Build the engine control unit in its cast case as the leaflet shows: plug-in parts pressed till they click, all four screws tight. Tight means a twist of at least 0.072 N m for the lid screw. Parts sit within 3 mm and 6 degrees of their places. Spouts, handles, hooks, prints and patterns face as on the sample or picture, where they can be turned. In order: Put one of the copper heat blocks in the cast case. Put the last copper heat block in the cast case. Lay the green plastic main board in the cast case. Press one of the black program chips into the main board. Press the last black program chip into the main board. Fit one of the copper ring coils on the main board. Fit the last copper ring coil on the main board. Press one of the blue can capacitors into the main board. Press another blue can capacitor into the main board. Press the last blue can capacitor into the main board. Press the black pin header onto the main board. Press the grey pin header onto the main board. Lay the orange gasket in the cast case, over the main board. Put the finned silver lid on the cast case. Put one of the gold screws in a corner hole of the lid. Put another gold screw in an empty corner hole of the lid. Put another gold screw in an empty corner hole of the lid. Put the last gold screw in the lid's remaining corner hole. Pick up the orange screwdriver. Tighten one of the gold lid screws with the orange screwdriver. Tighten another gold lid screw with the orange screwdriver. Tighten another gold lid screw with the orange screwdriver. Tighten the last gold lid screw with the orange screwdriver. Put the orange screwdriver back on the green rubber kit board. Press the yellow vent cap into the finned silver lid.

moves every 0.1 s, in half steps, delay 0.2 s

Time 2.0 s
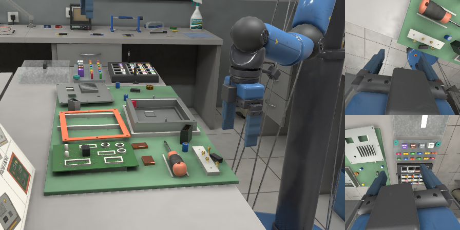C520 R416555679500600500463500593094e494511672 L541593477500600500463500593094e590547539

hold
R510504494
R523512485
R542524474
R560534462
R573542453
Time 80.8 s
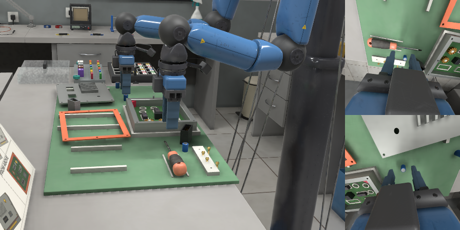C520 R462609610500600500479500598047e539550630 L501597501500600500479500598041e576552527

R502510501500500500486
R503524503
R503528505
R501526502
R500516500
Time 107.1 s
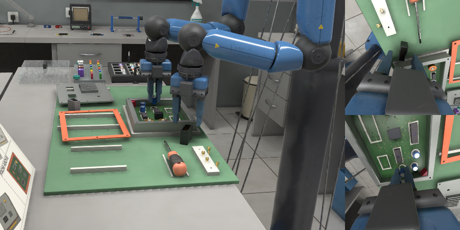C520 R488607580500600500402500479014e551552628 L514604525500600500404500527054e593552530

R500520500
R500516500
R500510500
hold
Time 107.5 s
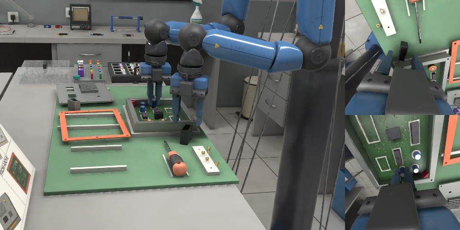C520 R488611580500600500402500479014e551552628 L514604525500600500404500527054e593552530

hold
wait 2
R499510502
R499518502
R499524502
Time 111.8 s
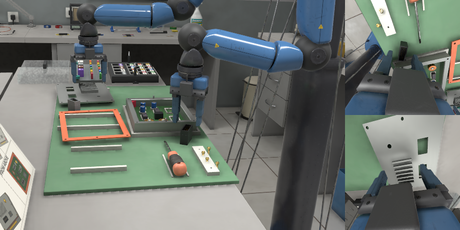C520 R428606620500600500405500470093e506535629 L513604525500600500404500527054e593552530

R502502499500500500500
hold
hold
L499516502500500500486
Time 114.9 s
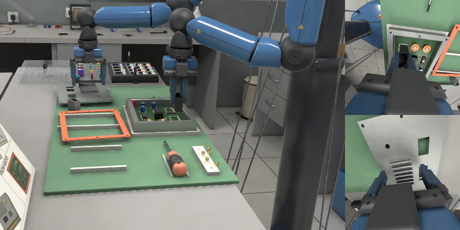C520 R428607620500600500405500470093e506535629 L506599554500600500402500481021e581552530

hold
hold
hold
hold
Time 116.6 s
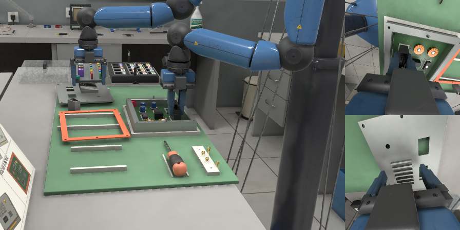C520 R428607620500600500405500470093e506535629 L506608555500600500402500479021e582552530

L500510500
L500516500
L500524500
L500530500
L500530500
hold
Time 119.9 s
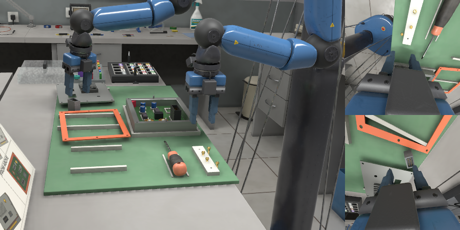C520 R426604577488599510434500425054e502525605 L525600511499600501402499478041e601550536

L505542489
L501524498
hold
L499500502
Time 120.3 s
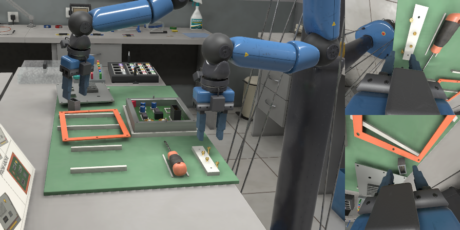C520 R425604573486598511438500421054e501524603 L528608505500600500402500479041e601550538

hold
hold
hold
R501510498500504500486
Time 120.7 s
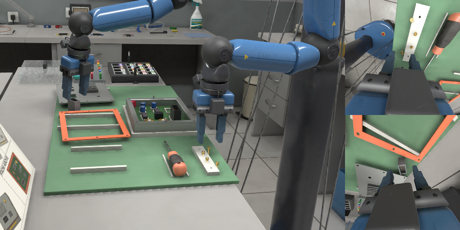C520 R426604573486598511438500421054e501524603 L528608506500600500402500479041e601550538

R502522499500506500500
R502526499499504502500
R500522500
R500512500
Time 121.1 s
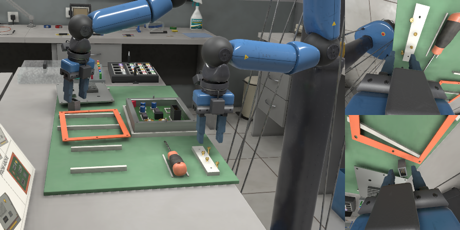C520 R426608573486598511436500423040e500522602 L528608506500600500402500479041e601550538

hold
hold
R500500500500500500460
hold
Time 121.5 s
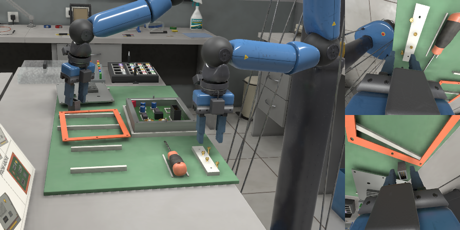C520 R426609573486598511436500423040e499521602 L528608506500600500402500479041e601550538

hold
hold
hold
hold
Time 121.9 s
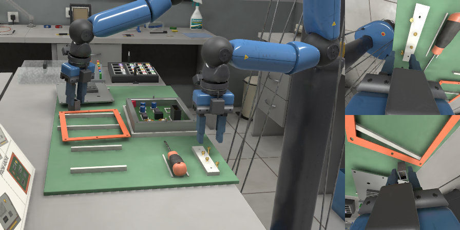C520 R426609573486598511436500423021e499520602 L528608506500600500402500479041e601550538

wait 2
R500484500
R502464501
R502438501
R508424502500502500500
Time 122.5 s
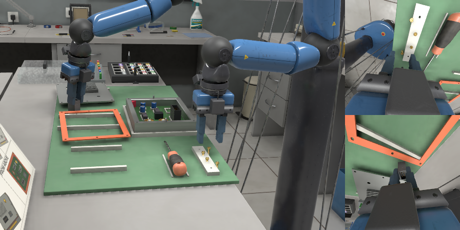C520 R426607573486598511436500423021e501523603 L528608506500600500402500479041e601550538

R535434501499510498500
R566458501499516498500
R591480501501522498500
R607494502501526498500
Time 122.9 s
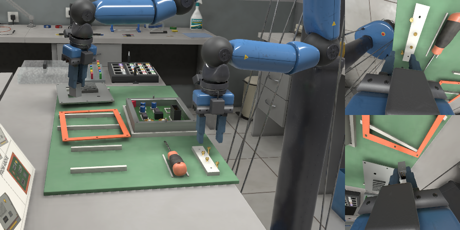C520 R431593573487599511432499427021e510532607 L528608506500600500402500479041e601550538

R614500501501528498500
R615502502501530498500
R614502501501530498500
R614502501501528498500
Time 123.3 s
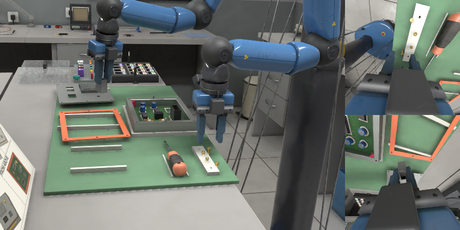C520 R457591574490599513418499443021e527543612 L528608506500600500402500479041e601550538

R614502501501528498500
R614502501501530498500
R614502501501530498500
R610504500501528498500
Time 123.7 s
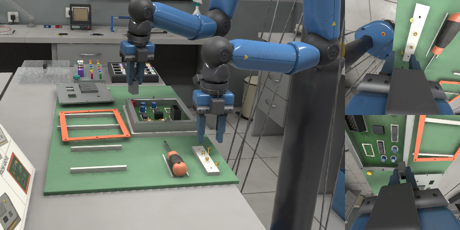C520 R479591574493599515408499460021e543549619 L528608506500600500402500479041e601550538

R587516500501522498500
R558530499501514498500
R529536499501508498500
R510534501
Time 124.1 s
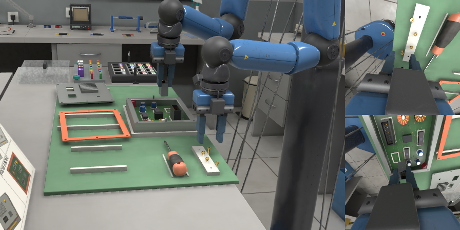C520 R499593574496599516403500477021e552552625 L528608506500600500402500479041e601550538

R502522499
hold
R500500500
hold
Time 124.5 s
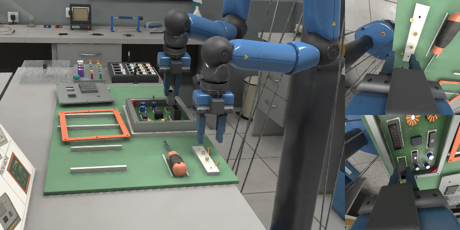C520 R502599574497599516402501479021e553552626 L528608506500600500402500479041e601550538

hold
hold
hold
R500508500
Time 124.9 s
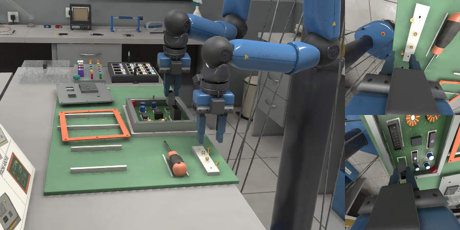C520 R502599574497599516402500479021e553552626 L528608506500600500402500479041e601550538

R501516502
R501520502500498500500
R500520500
R500518500
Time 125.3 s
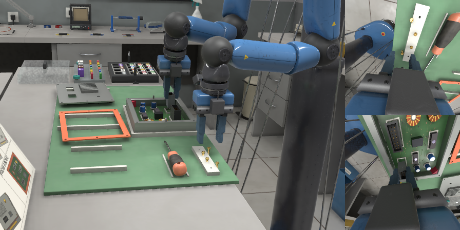C520 R502602575497599516402501479021e553552627 L528608506500600500402500479041e601550538

R500514500
hold
hold
hold
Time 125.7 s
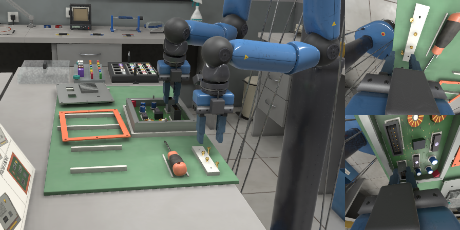C520 R502605574497599516402500478021e553552627 L528608506500600500402500479041e601550538

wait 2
R500508500
R500516500
R501524502
R501530502
hold
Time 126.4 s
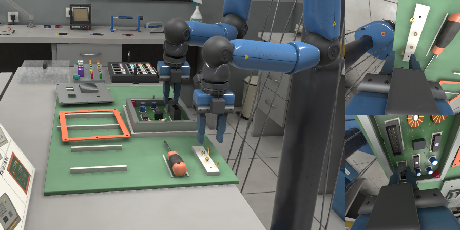C520 R502605574496598517402500479021e553552627 L528608506499600500402499479041e601550538

hold
hold
hold
hold
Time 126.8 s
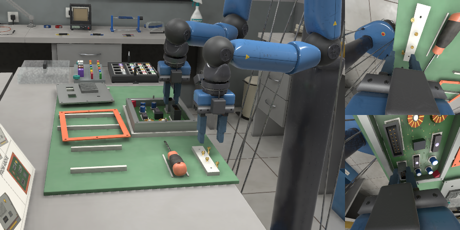C520 R502605574496598517402500479021e553552627 L528608506499600500402499479041e601550538

R499522502
R499516502
R499508502
R499502502501500498511
R499500502
hold
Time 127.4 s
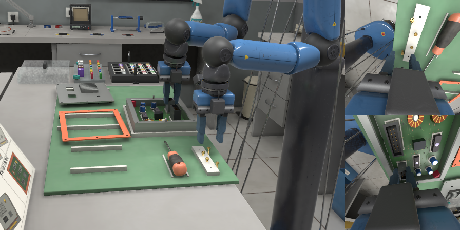C520 R502605574496598517402500479021e553552627 L528608506500600500402500478041e601550538

hold
hold
hold
R498486501 L496488501500504500507
R493472504498500499540 L487478503500510500500
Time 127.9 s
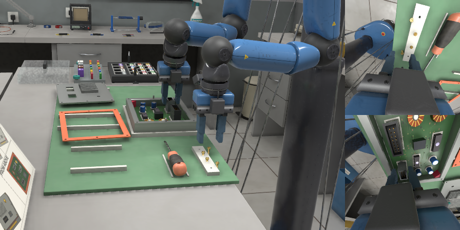C520 R502606575497598517402501479032e553552627 L528608506500600500402500479041e601550538

R473470516498500499540 L459482508500526500500
R450476532498498499540 L430492514501544498500
R428486545496496499540 L406498518501558498500
R411496555494496498540 L393500519500566500500
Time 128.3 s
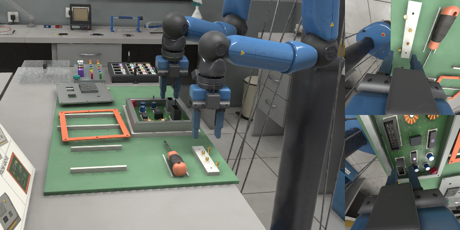C520 R498600577497599516402501478040e552552627 L521605507500600500400500493048e594552533

R404500559494498498531 L391500523500568500500
R405500560494498498500 L392500523500568500500
R407500560496496501500 L393500521502568501500
R406500558496496501500 L393500521502568501500
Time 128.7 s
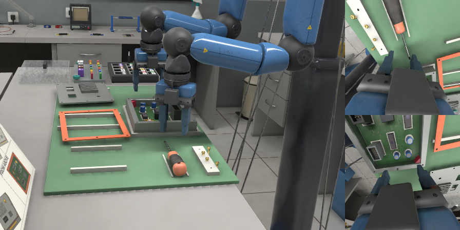C520 R476599591499599511403501476093e544551626 L495605512501600499412501548048e573552528

R406500558494496500500 L393500521499568502500
R406500558494496500500 L395500522499568502500
R406500558496498499500 L406504520502560501500
R406498558494498498500 L421508516502550501500
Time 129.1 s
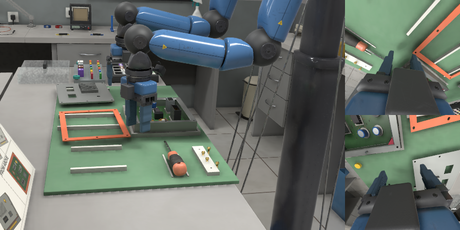C520 R455599604499600506404501473093e531547625 L472605517500600499448501585048e551547526

R406498558494496500500 L452518510499532502500
R413500555496496501500 L481522503499514502500
R432512544496498501500 L498516499
R457526530
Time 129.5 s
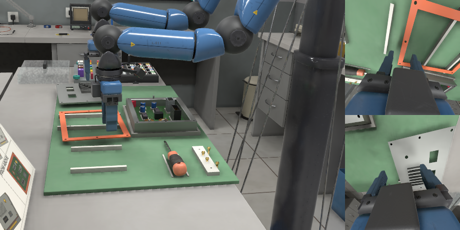C520 R437599615500600502404501471093e513540628 L460608519501600500471501596048e539541526

R480534513
R493534502
R498520499
hold
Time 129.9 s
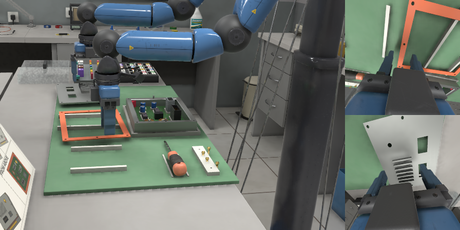C520 R428605620500600500405500470093e507535629 L460610519500600500472500596048e539541526

hold
hold
hold
L500510500500500500486
L500520500
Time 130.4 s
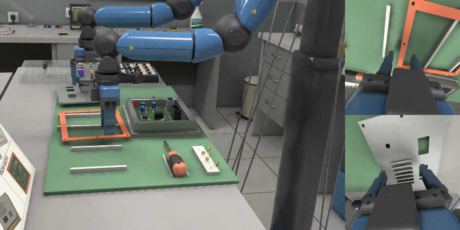C520 R428607620500600501405500470093e507535629 L460610519500600500471500596048e539541526

L502524501
R500500500 L502522501
L500514500
hold
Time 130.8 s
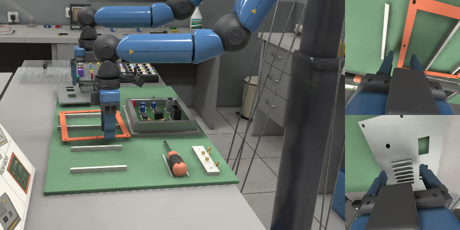C520 R428607620500600501405500470093e507535629 L460614519500600500471500596046e538541526

hold
L502498501500500500466
hold
hold
